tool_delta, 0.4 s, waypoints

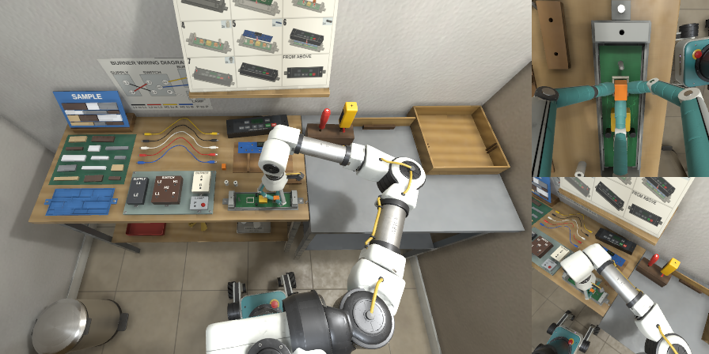R 33 918 358, 4 100 -2, -49 1 -87, 14, tips 0 -13 199, 13 7 199, -11 6 199. Camera 954, 0 90 44, 100 0 0

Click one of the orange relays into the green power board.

R500500507500501500486t500507498i491492496m507496497
